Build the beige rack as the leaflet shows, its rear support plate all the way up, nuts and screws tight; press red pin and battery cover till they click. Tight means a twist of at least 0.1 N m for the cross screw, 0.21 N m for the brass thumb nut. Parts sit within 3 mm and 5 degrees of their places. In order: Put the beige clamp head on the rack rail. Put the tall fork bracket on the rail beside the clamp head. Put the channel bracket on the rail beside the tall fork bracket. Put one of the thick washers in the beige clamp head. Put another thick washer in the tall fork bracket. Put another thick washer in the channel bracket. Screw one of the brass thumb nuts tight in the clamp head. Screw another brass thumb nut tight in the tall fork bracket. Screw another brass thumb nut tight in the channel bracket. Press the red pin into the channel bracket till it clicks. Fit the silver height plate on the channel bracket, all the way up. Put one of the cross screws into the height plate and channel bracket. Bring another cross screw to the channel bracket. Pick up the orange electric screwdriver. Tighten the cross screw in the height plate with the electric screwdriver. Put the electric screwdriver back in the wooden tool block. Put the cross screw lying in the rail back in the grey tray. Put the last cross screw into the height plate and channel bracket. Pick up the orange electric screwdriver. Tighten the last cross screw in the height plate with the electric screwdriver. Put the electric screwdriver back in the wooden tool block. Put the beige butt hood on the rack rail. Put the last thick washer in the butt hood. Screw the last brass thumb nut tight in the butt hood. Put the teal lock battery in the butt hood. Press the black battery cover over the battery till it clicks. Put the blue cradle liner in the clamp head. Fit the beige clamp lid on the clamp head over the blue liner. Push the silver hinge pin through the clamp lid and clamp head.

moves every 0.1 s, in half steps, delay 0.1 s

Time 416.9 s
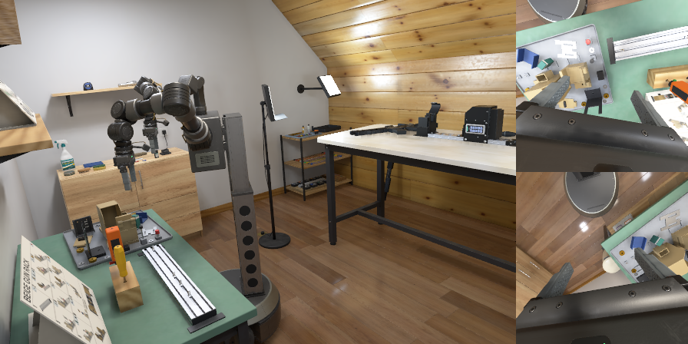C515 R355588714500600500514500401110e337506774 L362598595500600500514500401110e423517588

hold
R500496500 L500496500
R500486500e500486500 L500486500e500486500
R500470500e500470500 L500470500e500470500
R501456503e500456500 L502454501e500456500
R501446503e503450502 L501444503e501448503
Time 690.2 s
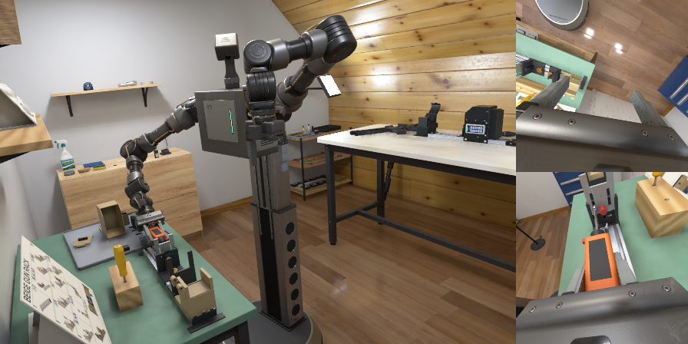C515 R388650573547550427416500446042e341580675 L502564489500600500567500426110e556483518

hold
hold
hold
hold
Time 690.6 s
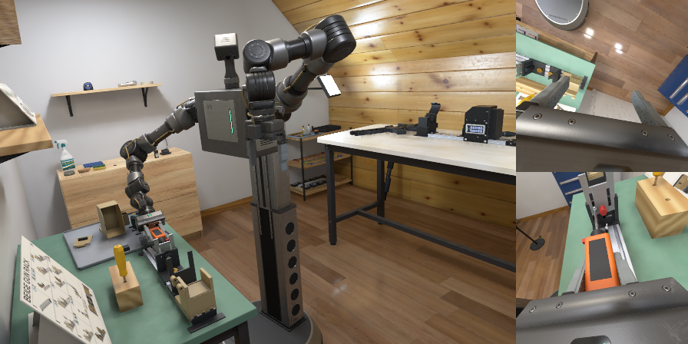C515 R388650573547550427416500446042e341580674 L502564489500600500567500426110e556483518

R504496493
hold
R507494492
hold
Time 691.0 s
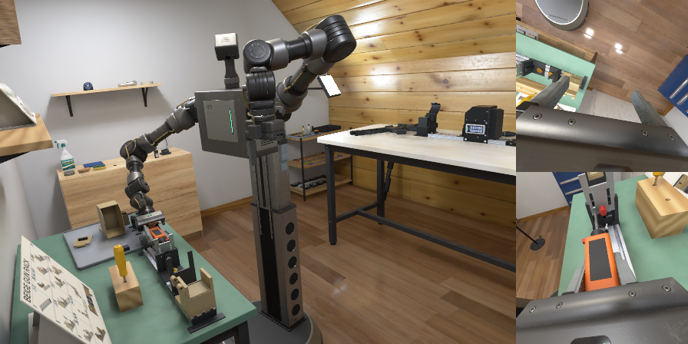C515 R388650573547550427416500446042e341580674 L502564489500600500567500426110e556483518

hold
R505494491
hold
hold
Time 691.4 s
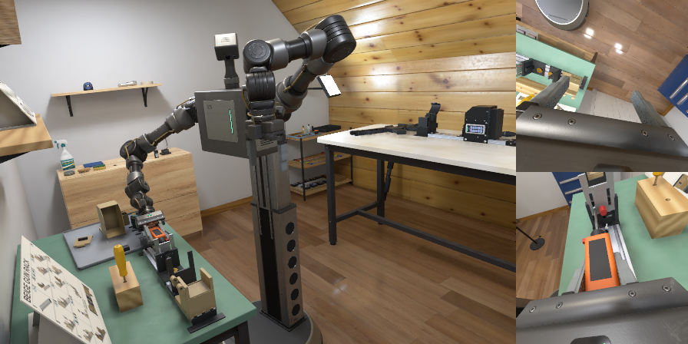C515 R388650572547551428416500446042e341580673 L502564489500600500567500426110e556483518

hold
R507496492
hold
R507498492
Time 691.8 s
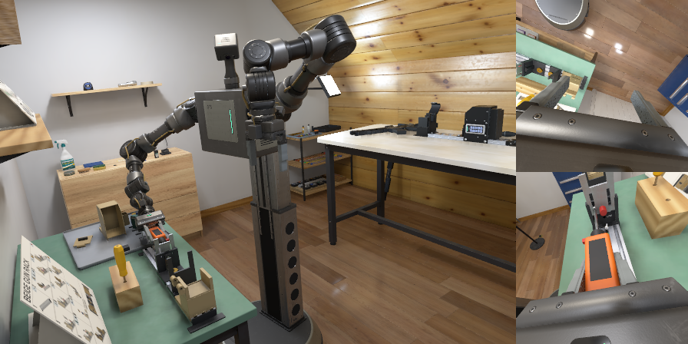C515 R388650572547551428416500446042e341579673 L502564489500600500567500426110e556483518

hold
hold
R507498492
hold
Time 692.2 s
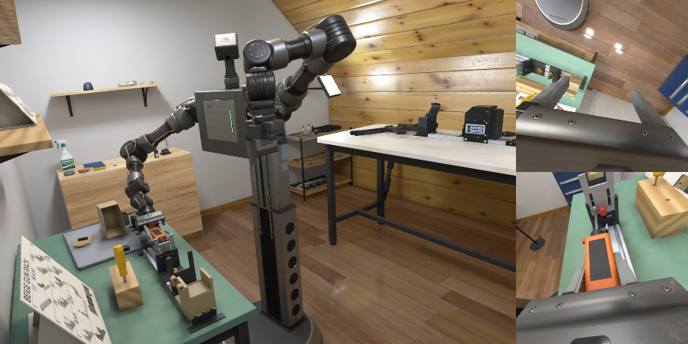C515 R388650572547550427416500446042e341580673 L502564489500600500567500426110e556483518

hold
hold
hold
hold
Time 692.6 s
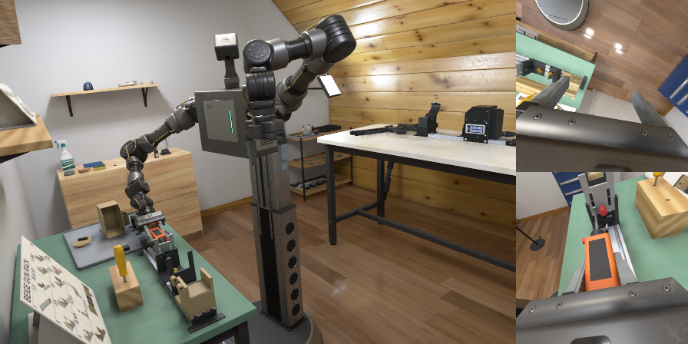C515 R389651572547550427416500446042e342580673 L502564489500600500567500426110e556483518

hold
R504496493
hold
hold
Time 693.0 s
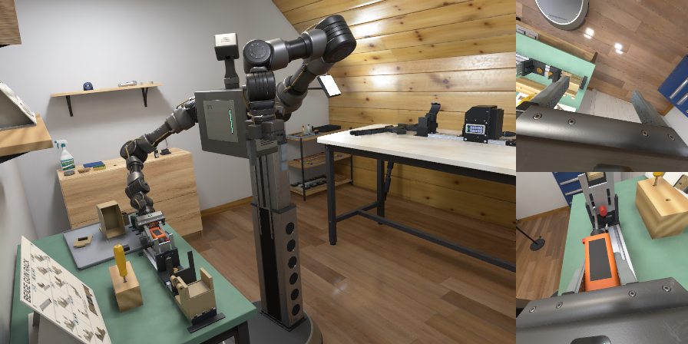C515 R389650572547550427416500446042e342580673 L502564489500600500567500426110e556483518

R506496494
hold
hold
hold
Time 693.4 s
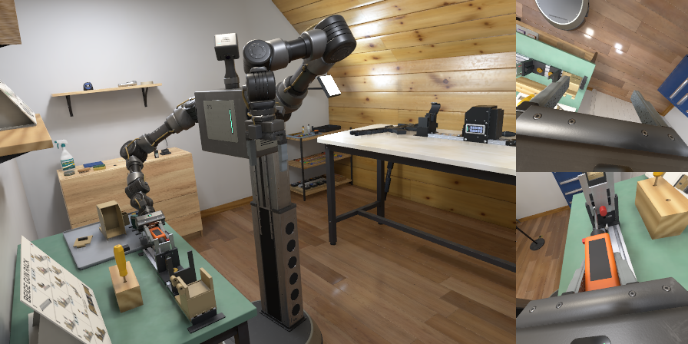C515 R389650572547550427416500446042e342580673 L502564489500600500567500426110e556483518

hold
hold
hold
hold
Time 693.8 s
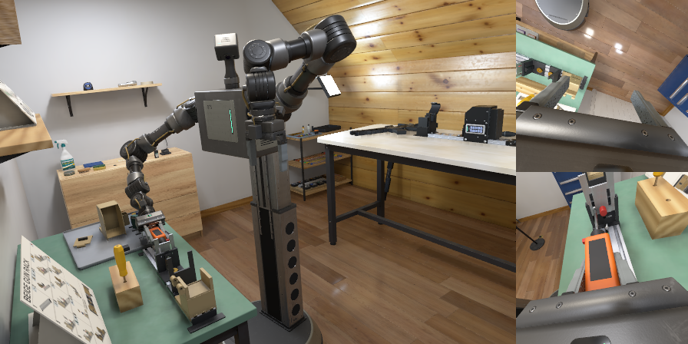C515 R389650572547550427416500446042e342580673 L502564489500600500567500426110e556483518

hold
hold
R506496494
hold
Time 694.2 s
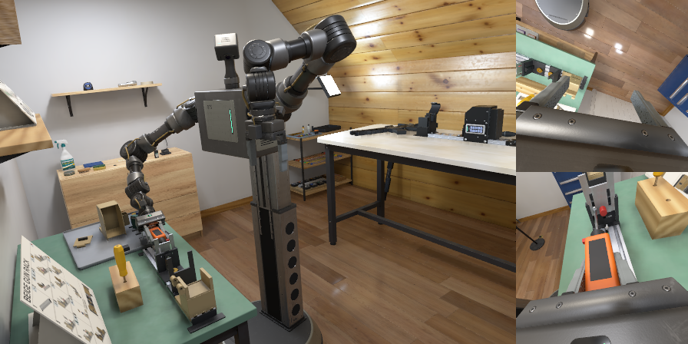C515 R389650572547550427416500446042e342580673 L502564489500600500567500426110e556483518

hold
hold
hold
hold
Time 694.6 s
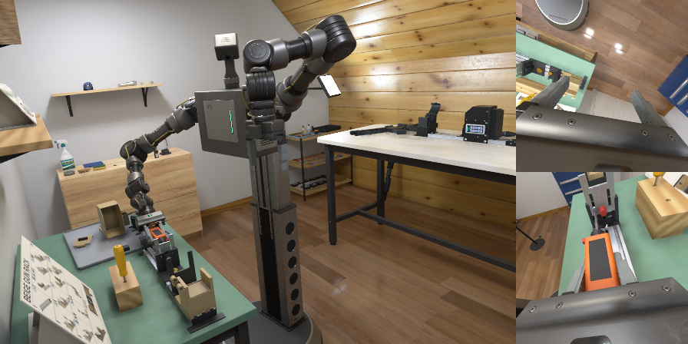C515 R389650572547550427416500446042e342580673 L502564489500600500567500426110e556483518

hold
R504496493
hold
hold
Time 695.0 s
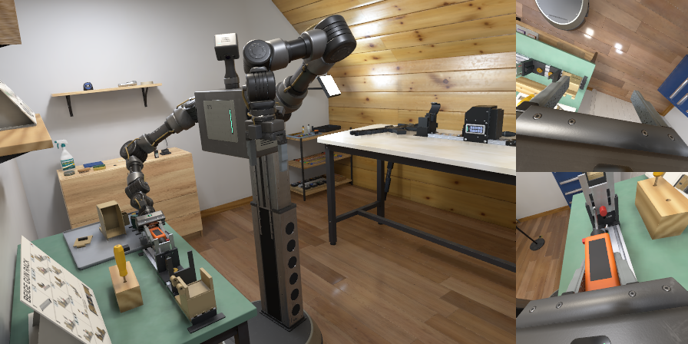C515 R389650572547550427416500446042e342580673 L502564489500600500567500426110e556483518

R506496494
hold
hold
hold
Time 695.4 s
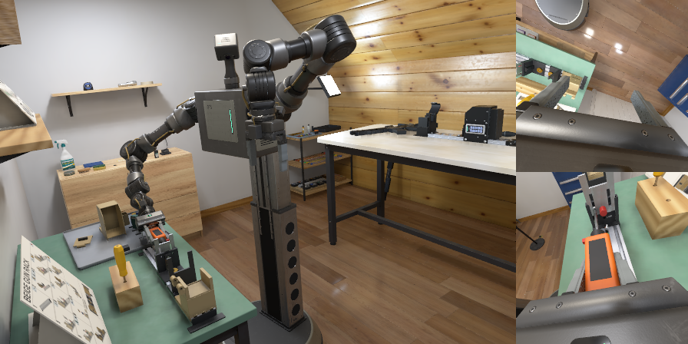C515 R389650572547550427416500446042e342580673 L502564489500600500567500426110e556483518

hold
hold
hold
hold
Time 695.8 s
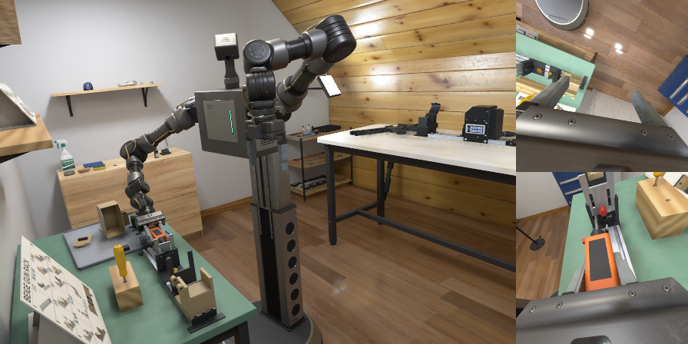C515 R389650572547550427416500446042e342580673 L502564489500600500567500426110e556483518

hold
R506496494
hold
hold
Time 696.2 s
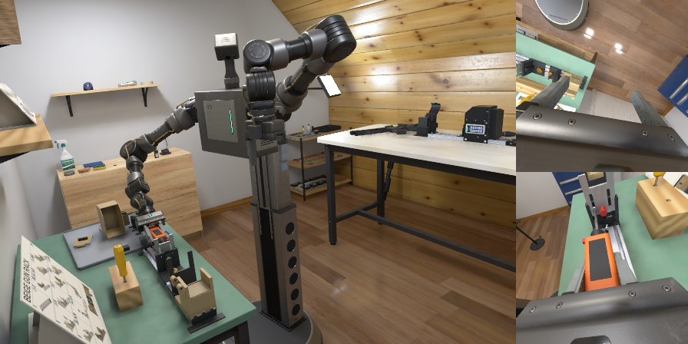C515 R389650572547550427416500446042e342580673 L502564489500600500567500426110e556483518

hold
hold
hold
R504496493
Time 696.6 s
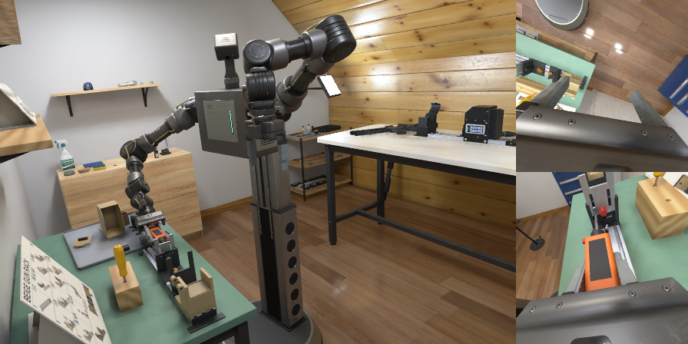C515 R389650572547550427416500446042e342580673 L502564489500600500567500426110e556483518

L503500499
hold
R506496494
hold
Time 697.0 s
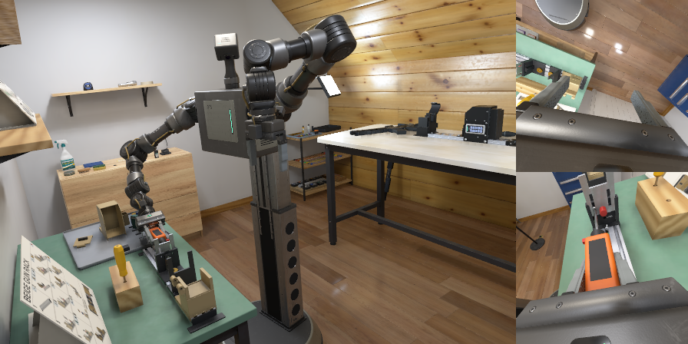C515 R389650572547550427416500446042e342580673 L502564489500600500567500426110e556483518

hold
hold
hold
hold
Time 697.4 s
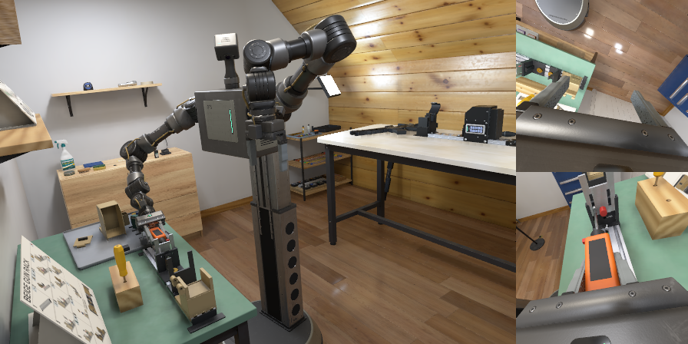C515 R389650572547550427416500446042e342580673 L502564489500600500567500426110e556483518

hold
hold
R506496494
hold
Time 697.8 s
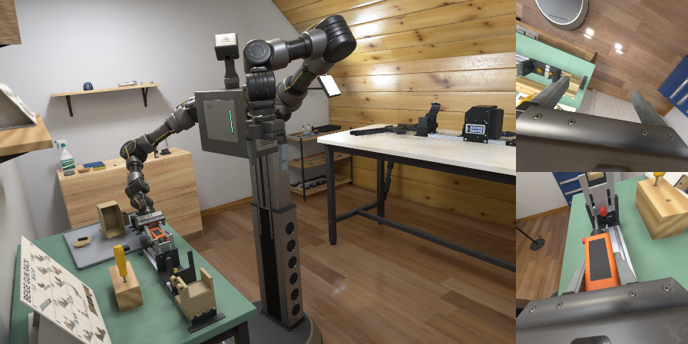C515 R389650572547550427416500446042e342580673 L502564489500600500567500426110e556483518

hold
hold
hold
R505496491
